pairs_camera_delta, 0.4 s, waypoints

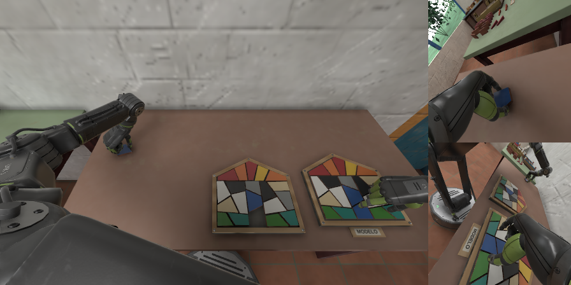R 480 190 517, 0 61 79, -99 -11 8, 44, tips 15 6 125, 15 87 125, 6 44 74, -10 40 66, -21 39 59. L -380 25 728, -1 62 79, 85 -41 33, 24, tips 15 -20 124, 15 -74 125, 7 -44 71, -10 -40 63, -21 -39 56. Base. Camera 606, 0 -62 -79

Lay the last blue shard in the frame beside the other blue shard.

R: position x=+0 y=+0 z=+0 rotation rx=+0.0 ry=-0.1 rz=+0.0 thumb thumb_x=+0 thumb_y=+1 thumb_z=-1 index index_x=+0 index_y=+0 index_z=+0 middle middle_x=+0 middle_y=+0 middle_z=+0 ring ring_x=+0 ring_y=+0 ring_z=+0 little little_x=+1 little_y=+0 little_z=-1 | L: position x=+10 y=-21 z=-31 rotation rx=+0.0 ry=+3.4 rz=+4.3 grip=-15 thumb thumb_x=+1 thumb_y=-15 thumb_z=-3 index index_x=+2 index_y=+15 index_z=-3 middle middle_x=+0 middle_y=+0 middle_z=-5 ring ring_x=+0 ring_y=+0 ring_z=-4 little little_x=+0 little_y=-1 little_z=-3 | base forward=+0 left=+0 turn_left=+0.0
